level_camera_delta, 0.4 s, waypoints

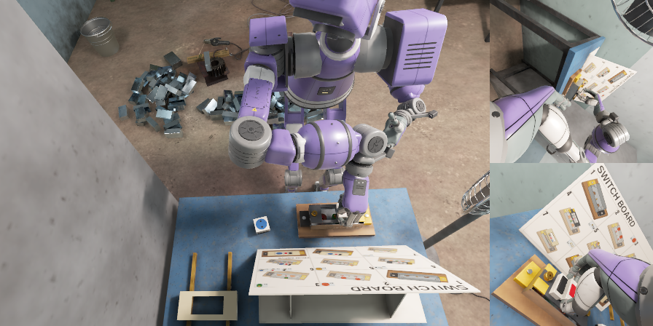R 186 798 299, -28 96 -1, -1 -2 -100, 37, tips 15 19 125, 24 71 125, 6 71 125, -10 43 56. L 347 780 541, -63 -70 -34, 34 -64 69, 96, tips 15 12 123, 21 -106 124, 4 -106 125, -13 -107 122. Base. Camera 1732, -10 86 51, 99 12 0

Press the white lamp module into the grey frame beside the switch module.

R500507501500500500485t504538487i497481495m500483494r500499500 L500500499t500500500i500500500m500500500 B500500500
